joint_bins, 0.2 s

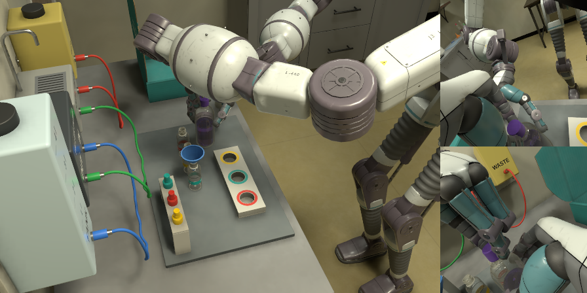R joints 30 46 -45 120 -15 -48 134, 655 -119 98, 55 67 -50, 78 -63 0, 46, tips 21 25 153, 30 91 155, 6 91 154. L joints 90 12 -80 71 108 -90 -90, 659 -118 165, 1 1 -100, 84 54 1, 8, tips 20 -37 153, 24 -76 155, 9 -54 90. Torso joints 517. Base. Camera 890 853 901, -20 -71 -67, -96 29 -2

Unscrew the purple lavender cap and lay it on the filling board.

124 117 130 130 114 106 135 68 128 128 128 128 128 128 128 128 128 123 147 129 157 112 176 205 0 128 127 128 128 128 128 128 128 125 128 128 128 128
